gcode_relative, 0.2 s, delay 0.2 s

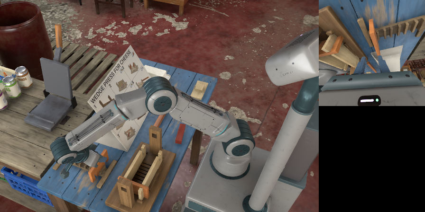R 523 246 927, -9 -56 -82, 99 -17 0, 36. Base. Camera 24 761 1888, 30 -64 -71, -91 -42 0

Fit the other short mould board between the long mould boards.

G91 G1 X3.8 Y2.0 Z-8.2 A-0.1 B-0.2 C2.5 S36.3
